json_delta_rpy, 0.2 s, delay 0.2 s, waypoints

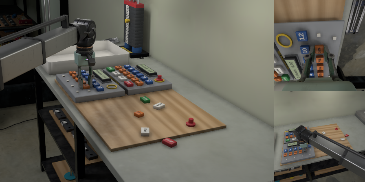R 695 536 58, 0 0 -100, -100 4 0, 26. Base. Camera 169 -889 618, 44 82 -36, 89 -46 3

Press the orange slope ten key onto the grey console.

{"arm": {"rotation": {"roll": -0.1, "pitch": 0.1, "yaw": 0.7}, "grip": 0.36}, "base": {"forward": 0.0, "left": -0.2, "turn_left": 0.0}}
